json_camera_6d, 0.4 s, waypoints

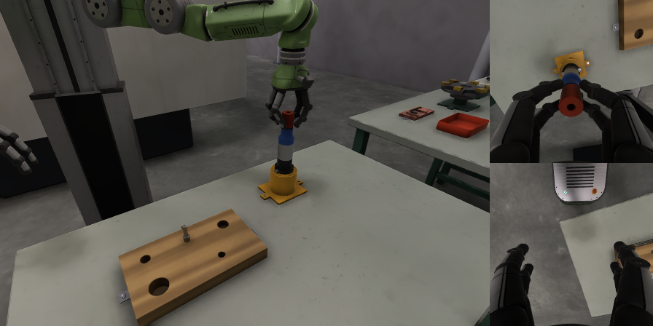R -496 13 495, 1 86 51, 95 -16 26, 126, tips 18 -74 147, 18 74 147, -18 74 147, -18 -74 147. L 115 -114 710, 1 86 51, -95 16 -26, 22, tips 19 19 147, 18 -19 147, -18 -19 147, -18 20 147. Base. Camera 497, -1 -86 -51
{"right": {"position": [-0.496, 0.013, 0.495], "rotation": [-0.306, -0.483, 0.820, 0.952, -0.164, 0.258], "gripper": 0.126, "thumb": [0.018, -0.074, 0.147], "index": [0.018, 0.074, 0.147], "middle": [-0.018, 0.074, 0.147], "ring": [-0.018, -0.074, 0.147]}, "left": {"position": [0.115, -0.114, 0.710], "rotation": [0.307, 0.486, -0.818, -0.952, 0.165, -0.260], "gripper": 0.022, "thumb": [0.019, 0.019, 0.147], "index": [0.018, -0.019, 0.147], "middle": [-0.018, -0.019, 0.147], "ring": [-0.018, 0.020, 0.147]}, "base": [0.000, 0.000, 0.000]}

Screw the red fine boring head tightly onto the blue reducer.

{"right": {"position": [-0.497, 0.012, 0.496], "rotation": [-0.306, -0.483, 0.821, 0.952, -0.164, 0.258], "gripper": 0.126, "thumb": [0.018, -0.074, 0.147], "index": [0.018, 0.074, 0.147], "middle": [-0.018, 0.074, 0.147], "ring": [-0.018, -0.074, 0.147]}, "left": {"position": [0.115, -0.114, 0.710], "rotation": [0.942, 0.168, -0.292, -0.337, 0.483, -0.808], "gripper": 0.022, "thumb": [0.019, 0.019, 0.147], "index": [0.018, -0.019, 0.147], "middle": [-0.018, -0.019, 0.147], "ring": [-0.018, 0.019, 0.147]}, "base": [-0.001, 0.000, 0.000]}
